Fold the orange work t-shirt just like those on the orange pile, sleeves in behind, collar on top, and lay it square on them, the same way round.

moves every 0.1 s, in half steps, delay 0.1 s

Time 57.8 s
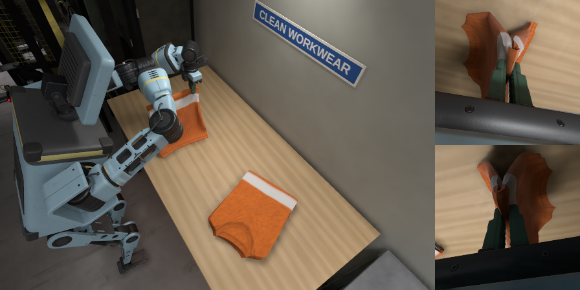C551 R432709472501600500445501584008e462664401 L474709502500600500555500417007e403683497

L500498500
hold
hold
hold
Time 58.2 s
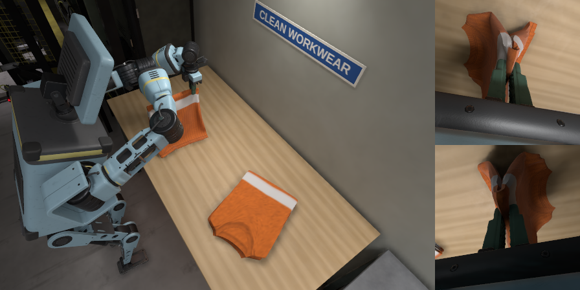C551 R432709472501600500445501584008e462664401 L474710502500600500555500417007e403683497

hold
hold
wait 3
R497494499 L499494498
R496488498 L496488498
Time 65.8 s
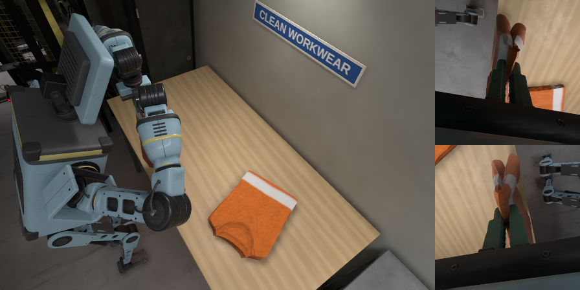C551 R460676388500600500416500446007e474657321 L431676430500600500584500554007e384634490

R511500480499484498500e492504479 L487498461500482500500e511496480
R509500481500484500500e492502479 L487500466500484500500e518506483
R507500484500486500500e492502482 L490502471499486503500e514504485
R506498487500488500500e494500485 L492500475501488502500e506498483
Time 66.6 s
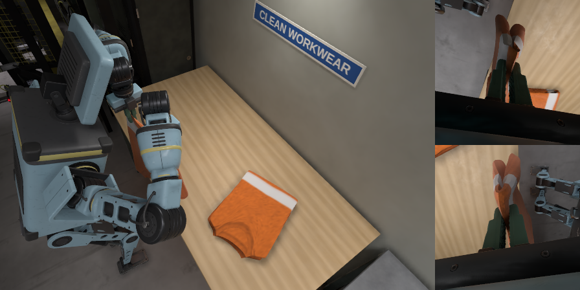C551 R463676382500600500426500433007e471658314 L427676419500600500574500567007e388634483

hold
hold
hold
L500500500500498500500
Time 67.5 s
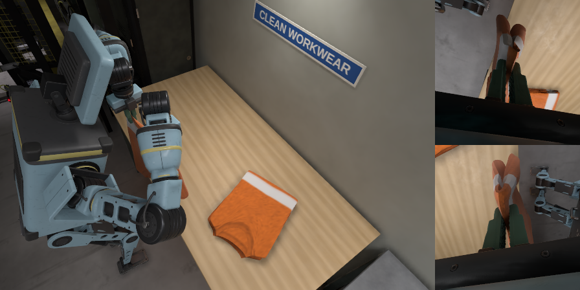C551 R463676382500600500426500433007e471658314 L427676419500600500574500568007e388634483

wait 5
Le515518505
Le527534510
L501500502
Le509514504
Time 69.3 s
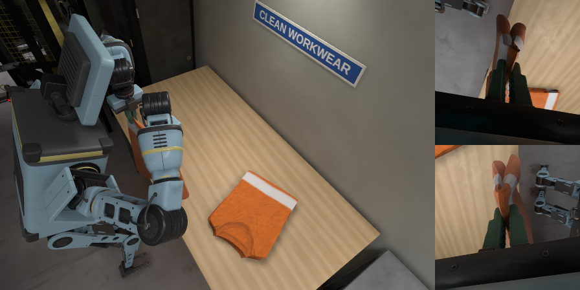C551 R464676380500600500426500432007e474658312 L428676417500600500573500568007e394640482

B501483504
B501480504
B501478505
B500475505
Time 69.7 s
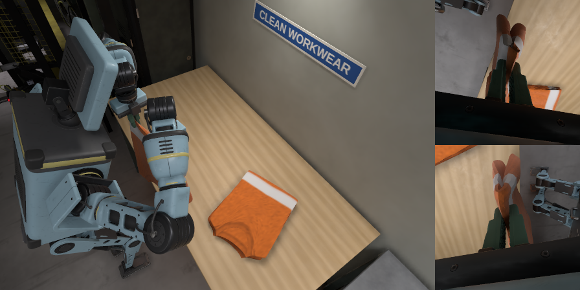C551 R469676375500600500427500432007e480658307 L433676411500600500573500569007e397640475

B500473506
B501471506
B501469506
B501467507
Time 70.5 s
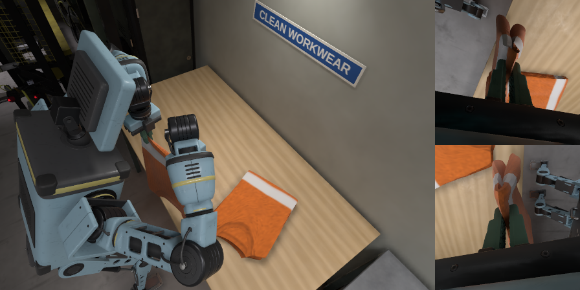C551 R486676357500600500430500429007e500658289 L448676392500600500570500572007e411640454

B502461508
B502461508
B501461508
B501461509
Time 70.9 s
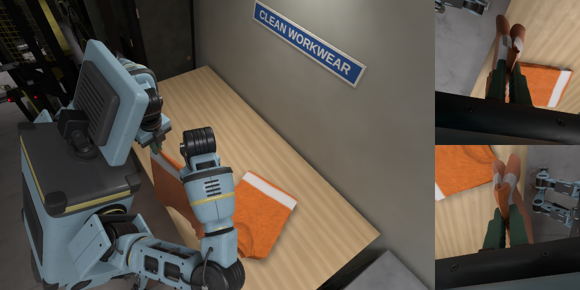C551 R497676347500600500432500427007e512658279 L458676381500600500568500573007e419640442

B501461509
B501461508
B501461508
B501462508
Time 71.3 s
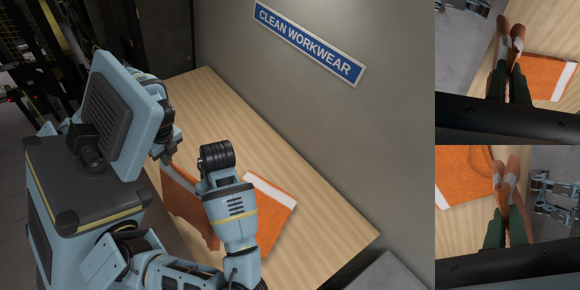C551 R508676337500600500434500425007e525658269 L468676369500600500566500575007e428640430

B501464507
B501465507
B501466507
B501468507
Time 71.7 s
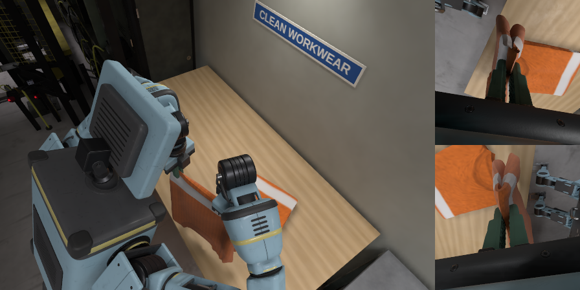C551 R518676327500600500435500424007e537658260 L478676359500600500564500577007e436640419

B501470506
B501472506
B501475506
B501477505
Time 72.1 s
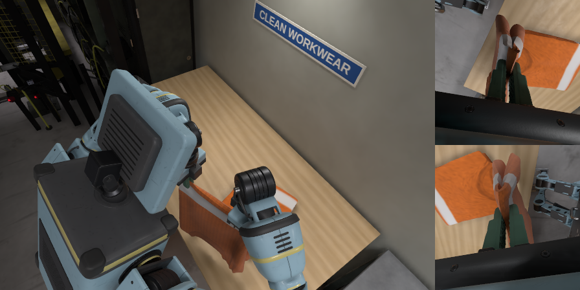C551 R527676320500600500437500423007e546658254 L486676351500600500563500578007e443640410

B501479504
B501481504
B500484503
B500488503
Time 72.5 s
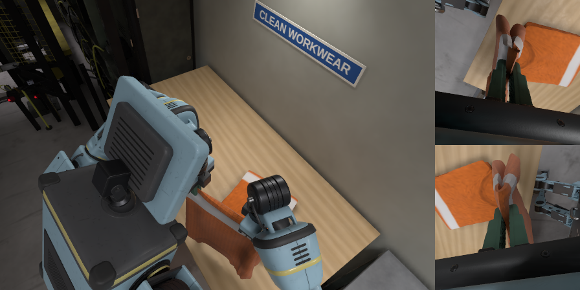C551 R533676315500600500438500422007e553658249 L492676346500600500562500579007e447640404

B500491502
B500493501
B500496501
hold
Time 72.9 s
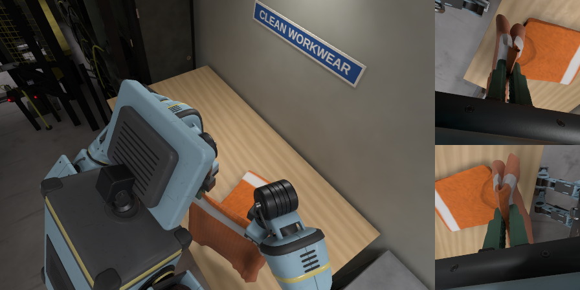C551 R536676313500600500438500421007e555658248 L494676343500600500561500579007e449640402

hold
hold
hold
hold
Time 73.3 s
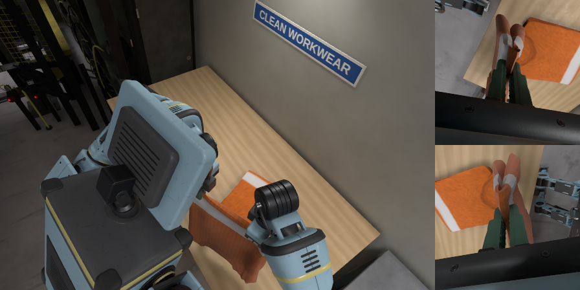C551 R535676313500600500438500421007e555658248 L494676343500600500561500579007e449640402

hold
hold
hold
hold
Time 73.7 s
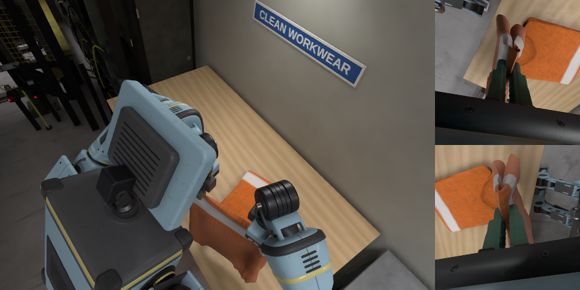C551 R536676313500600500438500421007e555658248 L494676343500600500561500579007e449640402

hold
hold
hold
hold
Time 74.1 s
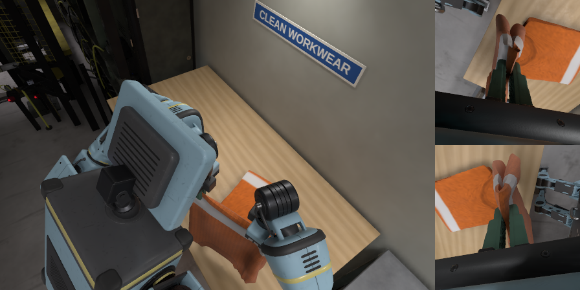C551 R536676313500600500438500421007e555658248 L494676343500600500561500579007e449640402

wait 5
R501506502 L501506502
R502512503 L502512503
R505518504 L503518505
R506520506 L504522507
R505526509 L506526510
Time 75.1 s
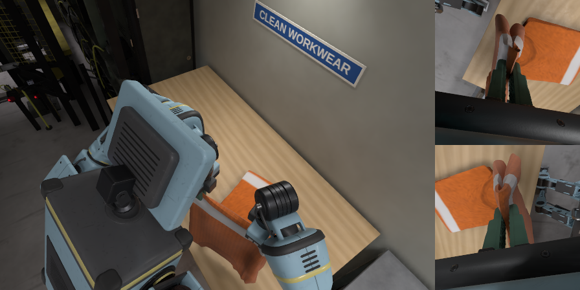C551 R536679314500600500438500421007e556659248 L495679344500600500561500579007e449642404

R507530512 L507530512
R510534513 L508534514
R511536515 L511534515
R513536518 L513536518500500500500
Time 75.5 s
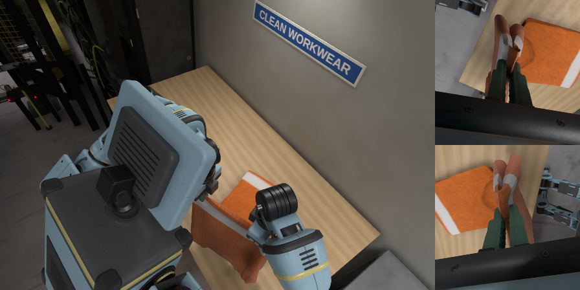C551 R538686316500600500438500421007e557663248 L496686347500600500561500579007e451646407

R514536520 L512538521
R517536525502500499500 L517536525501500497500e497514515
R521536527503500498500e504508507 L519536528
R524536532503500498500 L523534531503500498500
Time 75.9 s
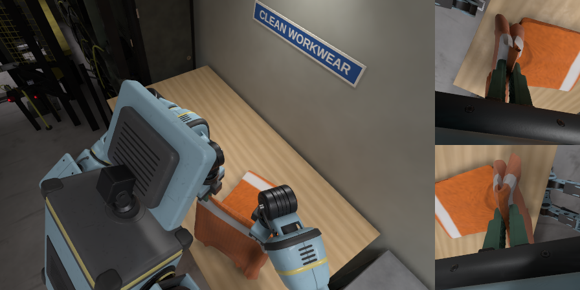C551 R541694321500600500438500421007e559665250 L500694352501600500562499579007e451650410

R527536535503500498500 L526536536503500498500
R530536540503498498500 L529536541503498498500
R532534544504500495500 L533534545503498498500
R534532547504500495500 L537534548503500498500
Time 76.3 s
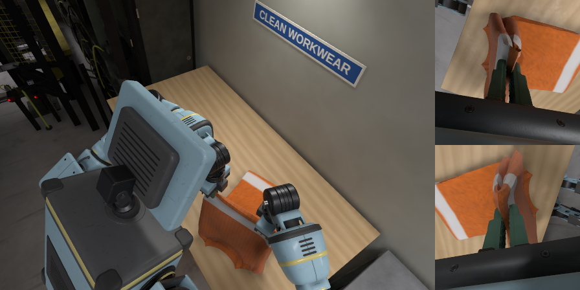C551 R547702329502600503438503421007e560668255 L505702360502600503562497579007e451655413

R538532549503500498500 L537534550504500495500e500518512
R540534553503500498500 L538534552e500518512
R540534553505500497500 L540532553505498497500e500522512
R540534556505498497500 L541536555505498497500e506522506
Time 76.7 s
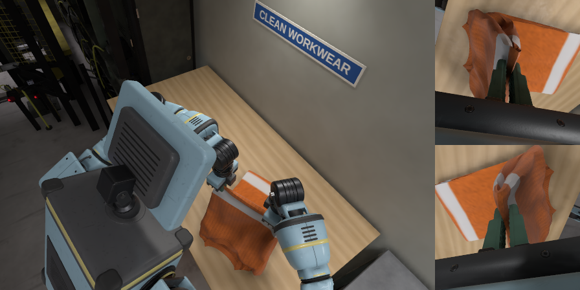C551 R556709340504600505438506422007e562670263 L514709371504600505562494578007e452660416

R541538555504498495500 L541536555e506524506
R540538553504500495500 L540536553502500496500e506524506
R539538551505500497500 L539538551504500495500e508522502
R537540550505500497500 L538542549504500495500
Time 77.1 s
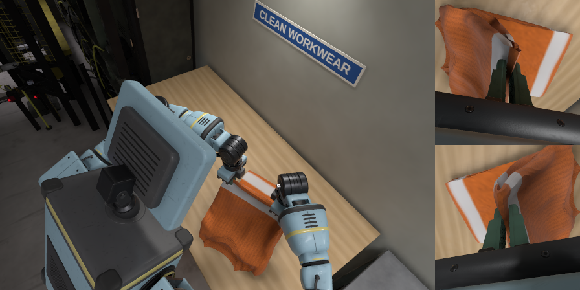C551 R564717352506600508439510422007e563674272 L522717383506600508562490578007e453665417

R534542547504500495500e501514537 L536544546505500497500
R533542545504500495500e499510533 L533544545505498497500
R532544544505500497500 L532546544504498495500
R531546542505500497500 L531544542504500495500
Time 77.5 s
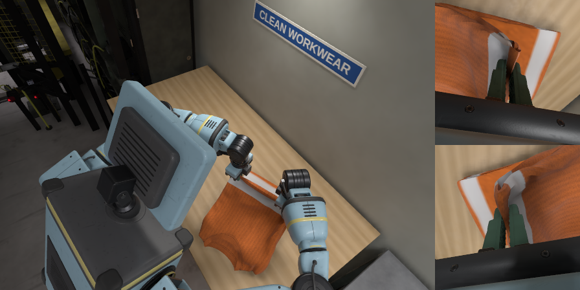C551 R572727362508599510439513422007e563677280 L530727393508599511561487578007e455671417

R530548540505500497500 L530548540505500497500
R530544540505500497500 L530546540
R529546538504500495500 L529544538502500496500
R527546538 L527544538504500495500
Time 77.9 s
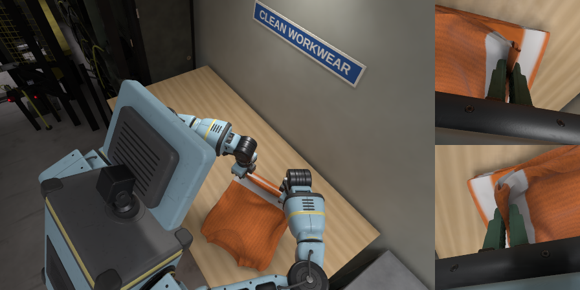C551 R578737371510599513439516423007e562682288 L537737402509599513561484578007e458678415

R526544536503500498500 L525544534504498495500
R526542533505500497500 L524542532
R524540530 L525540531503500498500
R522538529502498496500 L523540528505500497500
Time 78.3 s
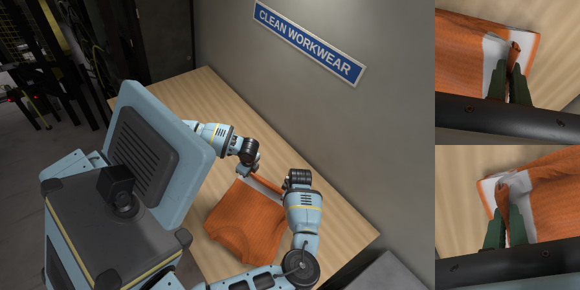C551 R584747379511598516439519423007e560688296 L542747410511598515560481577007e461685413

R521536527502498496500 L521538527
R519534524505500497500 L518534527502500496500
R516532523 L516532523502500496500
R515530521 L514528520503500498500
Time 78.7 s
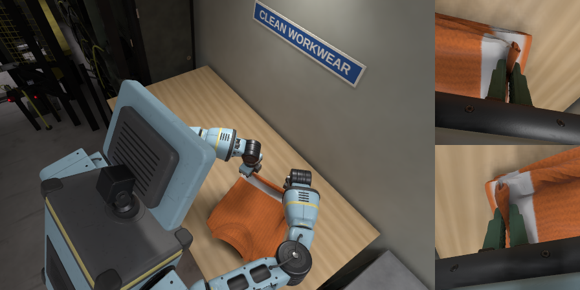C551 R588755385513598518440522423007e558692302 L546755416513598517560479577007e463691409

R513526518501500497500 L515528517
R512522516502500496500 L512522516503498498500
R510518513 L510520513
R508516509503500498500 L509514511
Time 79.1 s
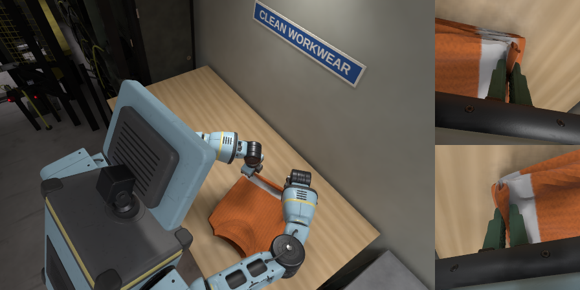C551 R591760389514597519440523423007e556696307 L549760419513597519560477577007e466695405

R507512508 L507512508501500497500
hold
R501504502 L500504504502500499500
hold
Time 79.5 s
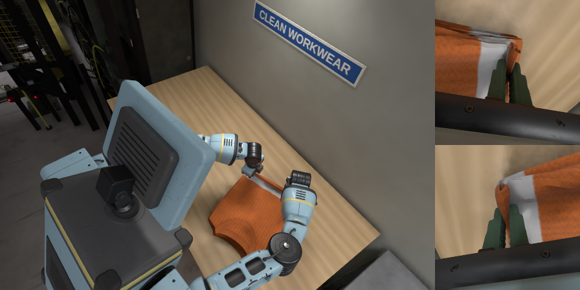C551 R592762390514597520440525424008e555697308 L550762420514597519560476576007e466696404

hold
hold
R501502502500500500523 L501500502500500500523
hold
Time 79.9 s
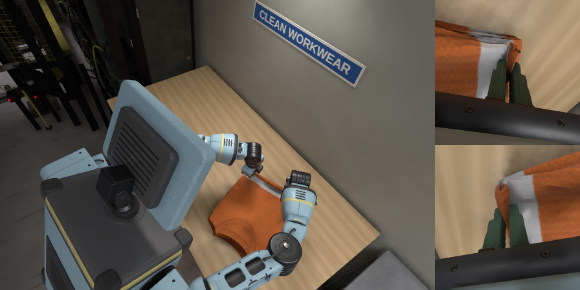C551 R592762390514597520440524424016e555697308 L550762421514597519560476576014e466696404

hold
hold
R501498502 L502500499
R505498504502500499500 L505498504503500498500
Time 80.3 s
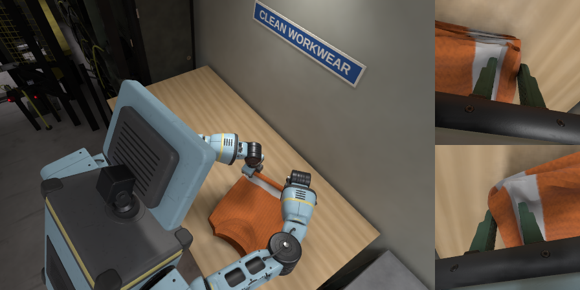C551 R592762390515597520440525424030e555697308 L550762421514597520560476576030e467696404

R507496508503500498500 L509496507505500497500
R509492511504500495500 L509492511505500497500
R510488513506500494500 L509488511506500494500
R510486513509500495500 L509486511508500493500e500484507
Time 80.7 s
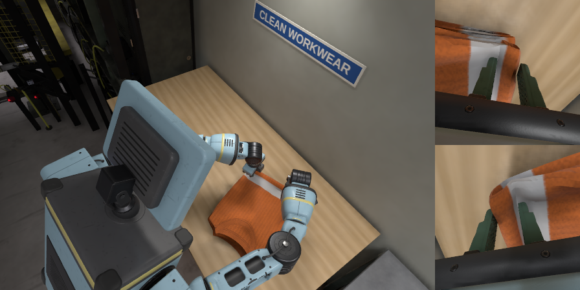C551 R594760392517596523441529425031e555696309 L552760423517596523559471575030e467695404

R509484511509500495500 L509484511507500496500
R509480511506500494500 L511480510507500496500
R508476509506500494500 L508476509506500494500
R506474510507500496500 L506474510506500494500
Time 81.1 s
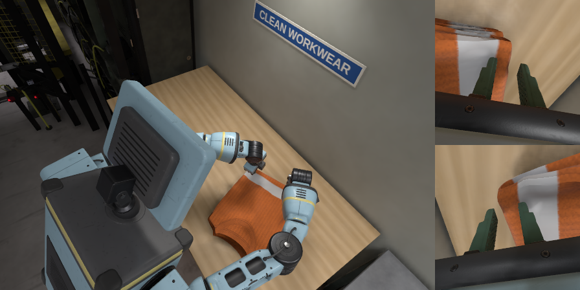C551 R595756394521594528442535426031e555695308 L554756425521594528558465573030e466692405

R503470505 L504470507
R500466500500500500500 L499466498
R496464493 L493464492498500501500
R491462489498500501500 L491462489
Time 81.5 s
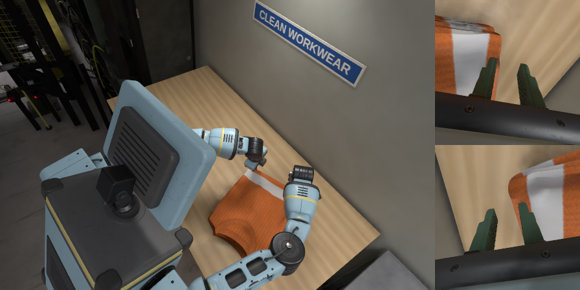C551 R595749395521593529442536427031e556691306 L554749425522593529558463573030e465688407

R489462485497500502500 L490462487499500503500
R488462484 L488460484498500504500
R488466484 L488466484
R491470484498500501500 L490470487
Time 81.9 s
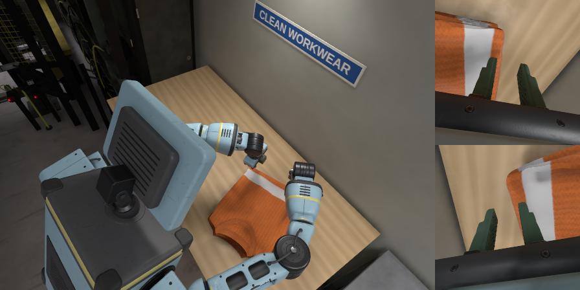C551 R593741391521594528442535426031e558687302 L551741422520594528558465574030e463683409

R491480489 L492480491e494480506
L497492495
L499498498
hold
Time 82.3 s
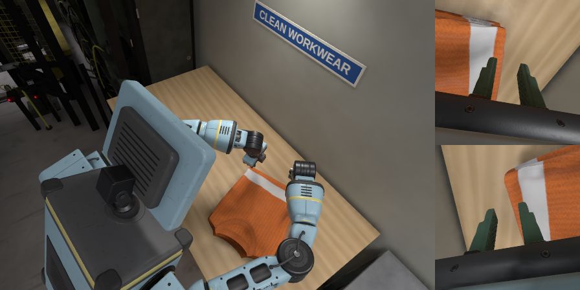C551 R592738390520594527442534426031e559685301 L550738420520594528558465574030e463680410

hold
R497494495501500502503 L495496496498500501503
R495488487499500503507 L492490491498500501507
R491480477e508478482 L486480485498500501500
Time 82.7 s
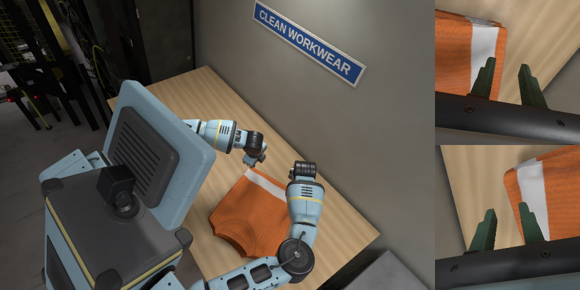C551 R592737389519594527442533426038e559685299 L549737419520594527558466574037e462679410

R487476473498500501506e509480472 L481476479497500502507
R484470468497500502500e509484467 L476470475497500502500
R482468462495500503508e508480465 L472466472497500502508
R482460457495500503500 L470458469496500505500
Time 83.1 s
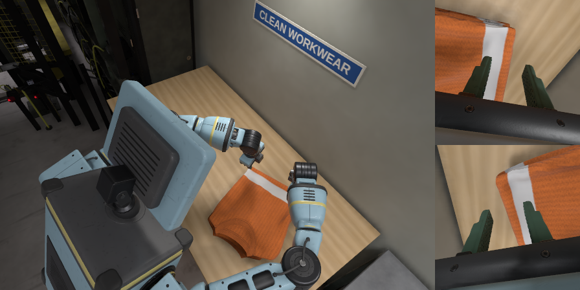C551 R588731382518595525441531425052e561680292 L545730414519595525558468575052e459674414

R479458452495500503509 L467458464496500505509
R477456449496500505500 L463456461496500505500
R476452447496500505510 L461452460495502503509
R475450445496500505500 L460452459493500504500
